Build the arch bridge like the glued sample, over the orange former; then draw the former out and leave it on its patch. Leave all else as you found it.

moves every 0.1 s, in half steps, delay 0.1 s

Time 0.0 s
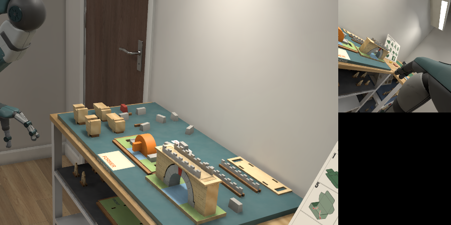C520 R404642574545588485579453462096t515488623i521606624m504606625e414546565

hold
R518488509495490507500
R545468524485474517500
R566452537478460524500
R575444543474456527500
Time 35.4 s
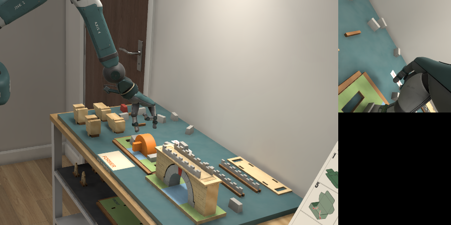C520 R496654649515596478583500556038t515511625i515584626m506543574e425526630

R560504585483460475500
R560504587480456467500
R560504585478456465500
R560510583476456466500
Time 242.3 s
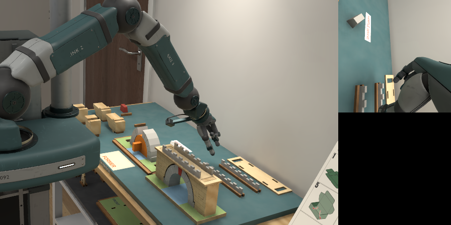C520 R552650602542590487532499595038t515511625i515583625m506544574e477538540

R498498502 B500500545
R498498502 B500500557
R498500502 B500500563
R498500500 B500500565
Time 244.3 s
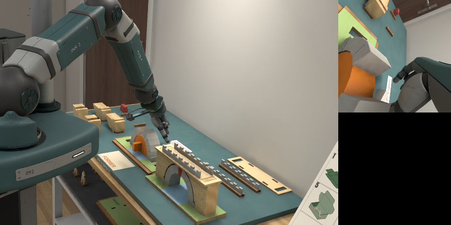C520 R513658637545589500500500600038t515511625i515583625m506544574e464541559

hold
R512520500500504502500
R520538500
R520540498500504500500
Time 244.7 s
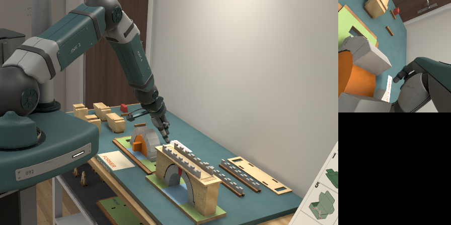C520 R514659637545590499501500600038t515511625i515583625m506544574e464543560

R516530499
R510522500500502500500
R508516501
R504510499
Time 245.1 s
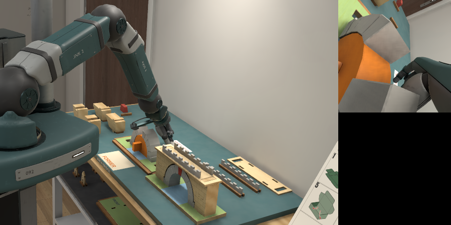C520 R518666637544590498503500600038t515511625i515583625m506544574e467549561

hold
hold
Rt500507500i500495500
hold
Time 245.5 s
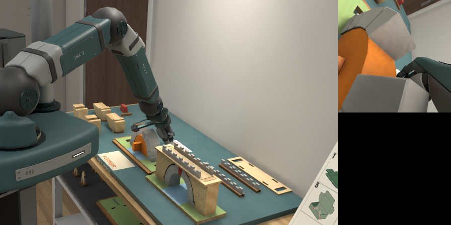C520 R518668637544590498503500600038t515511625i515583625m506544574e467551562

hold
Rt500504500i500495500
Rt500503500i500495500
Rt500504500i500495500
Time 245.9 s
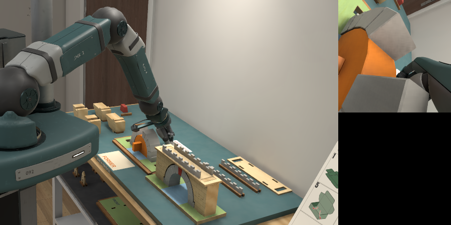C520 R518667637544590498503500600028t515517625i515578626m506544574e467551562

Rt500504500i500494500
Rt500504500i500494500
Rt500501500i500499500
Rt500504499i500496499m500500498
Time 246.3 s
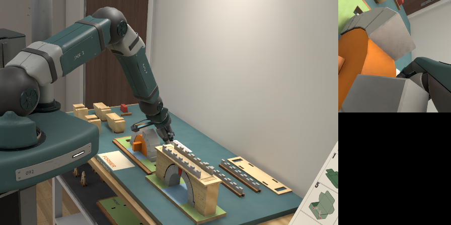C520 R518667637544590498503500600023t515520625i515572626m506544574e467550562

Rm500500497
Rt500506499i500494499
R502496498i501495499m500500497
R504486491500502500500m500500497
R507478484
R516484467500506500500
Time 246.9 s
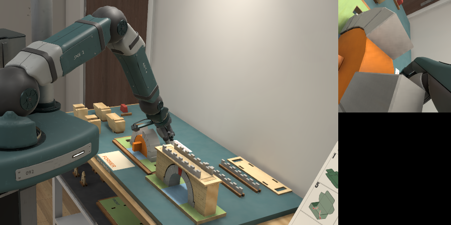C520 R519666636544590498504500600022t515521624i515572625m507544570e467549561

R524496453500508500500
R523506457500508500500
R517510471
R507514484500502500500
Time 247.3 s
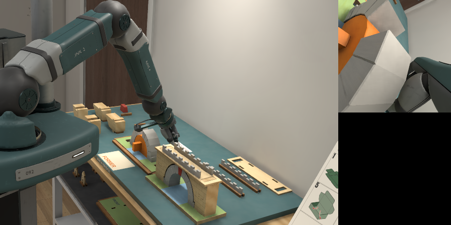C520 R523665628544590496509500600022t515521624i515572625m507544569e470546558

R503514493t500504500i500496500
R502510498t500501500i500499500
Rt500499500i500501500
Rt500497500i500503500
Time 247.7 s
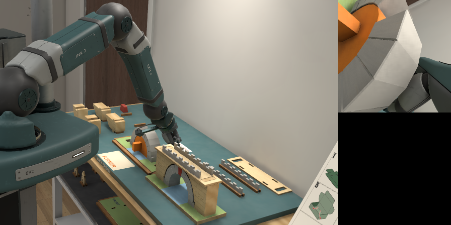C520 R524668626544590496510500600022t515520625i515572626m507544569e471547558

Rt500495500i500505500
Rt500490500i500511500m500500502
Ri500509500m500500504
Rt500494500m500500504
Rm500500503
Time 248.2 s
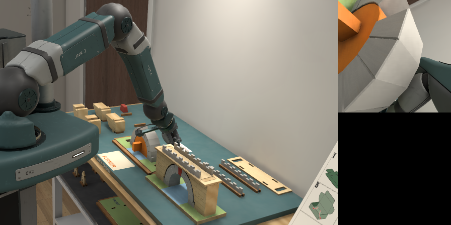C520 R524668626544590496510500600036t515512625i515582626m507543570e471547558

Rm500500502
hold
hold
R492484499
R486466499500500502500
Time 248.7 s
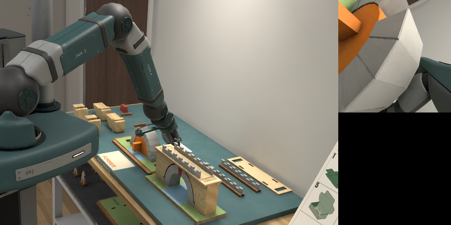C520 R524667626544590496510500600039t515509625i515584626m507543574e471547558

R488454492504512511500t500501500
R497450482508528523500
R512460465512540530500
R524472451514548532500
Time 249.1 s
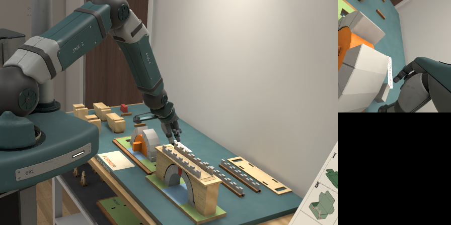C520 R521659624536593495520498598039t515510625i515584626m507543574e469539555

R529482446514550532500
R529486446512550530500
R528488450511546526500
R522490455510540521500
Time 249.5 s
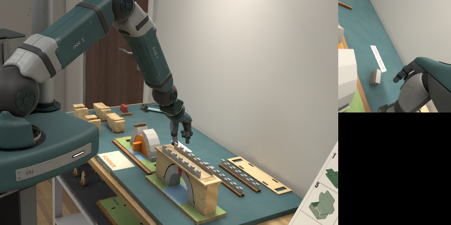C520 R526654614511599496554498584038t515510625i515584626m507543574e472533548

R513494473506524513500
R504498491
hold
R502500498
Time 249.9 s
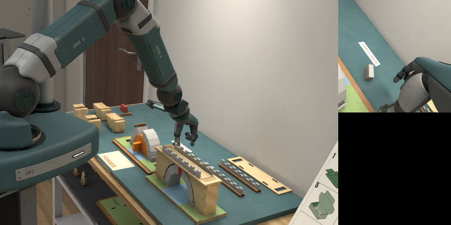C520 R528653608500600500570500572038t515510625i515584626m507543574e473531545

hold
hold
B500500496
B500500484
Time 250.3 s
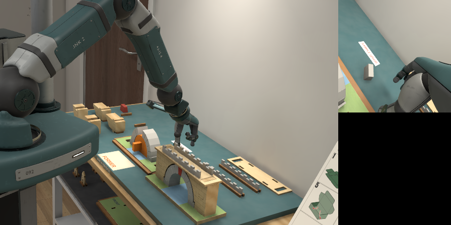C520 R528653608500600500569500572038t515510625i515584626m507543574e473531545

B500500467
R502500498 B500500451
R502500498 B500500441
R502498498 B500500435
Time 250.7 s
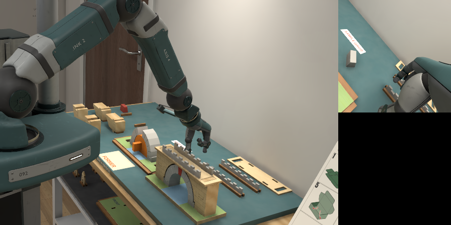C520 R540653594500600500577500564038t515510625i515584626m507543574e477531539

B500500434
B500500439
B500500448
B500500462
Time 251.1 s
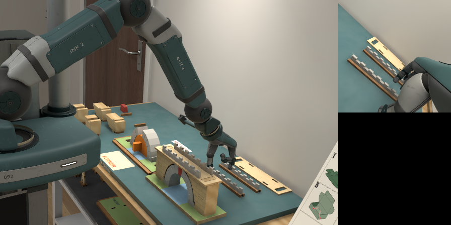C520 R554653570500600500587500550038t515510625i515584626m507543574e483531526

R498500502 B500500478
B497500493
R498500502 B489500501
B476500502
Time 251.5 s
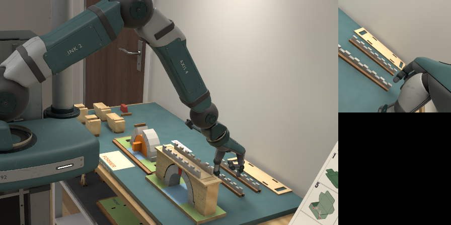C520 R558653560500600500590500543038t515510625i515584626m507543574e484531521

B462500501
B451500500
B444500500
B440500500
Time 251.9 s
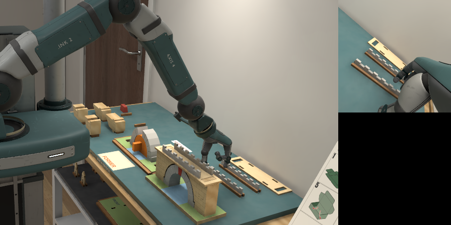C520 R548653576500600500590500543038t515510625i515584626m507543574e477531534

B439500499
B442500499
B449500500
B457500500
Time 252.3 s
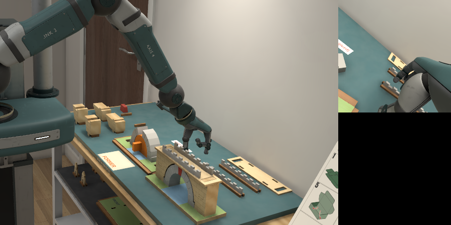C520 R535653599500600500590500543038t515510625i515584626m507543574e463531556

B468500500
B481500500
hold
hold
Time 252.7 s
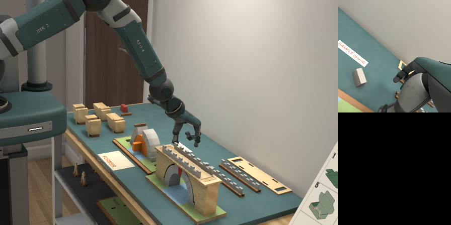C520 R529653609500600500590500543038t515510625i515584626m507543574e456531569

hold
hold
hold
hold
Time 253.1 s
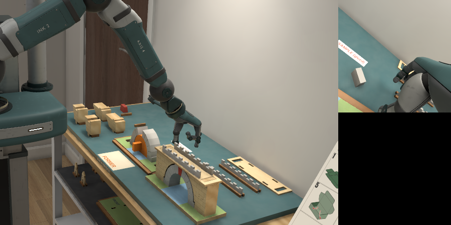C520 R530653609500600500590500543038t515510625i515584626m507543574e456531569

hold
hold
R474496488
R448492473
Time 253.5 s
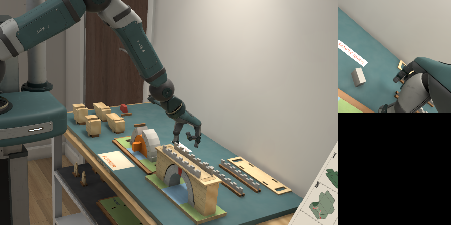C520 R529653608500600500590500543038t515510625i515584626m507543574e456531569

R433488465
R431492466
R444504473
R464514482
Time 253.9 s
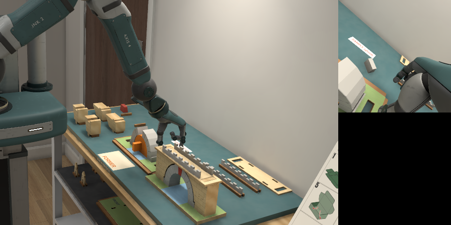C520 R515651601500600500590500543038t515510625i515584626m507543574e451523566

R482510491
hold
R500500500
hold
hold
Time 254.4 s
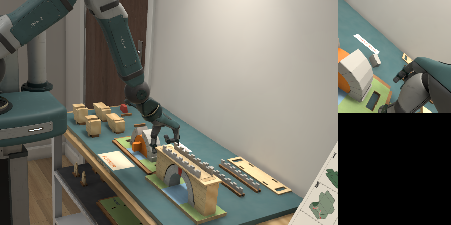C520 R512653600500600500590500543038t515510625i515584626m507543574e450523566

hold
R511482514514516501500
R523468528529532503500t500503500i500495500
R532474543537540503500
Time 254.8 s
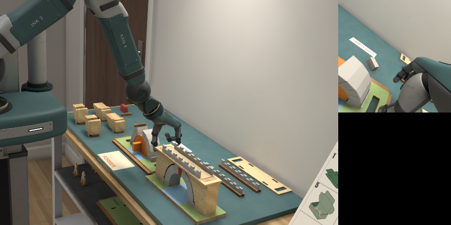C520 R513652601500600504592499538038t515510625i515584626m507543574e450522566

R538492552541542505500t500503500
R538516552544544506500t500503500i500495500
R535534547544542506500t500503500
R523544537538532505500t500504500
